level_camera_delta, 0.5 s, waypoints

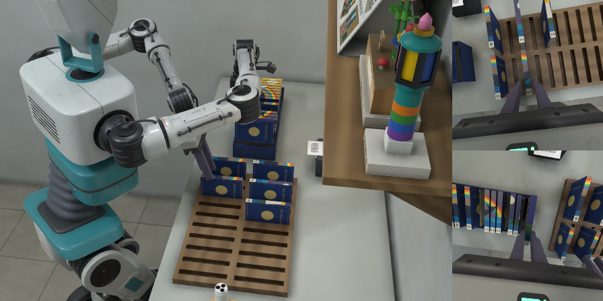R 46 1037 1487, 0 100 0, -15 0 -99, 14. L -64 1076 1265, 29 96 -5, -16 0 -99, 32. Base. Camera 1191, -1 62 79, 100 1 0

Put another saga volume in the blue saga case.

R501517499500500500486 L501514499500499500468
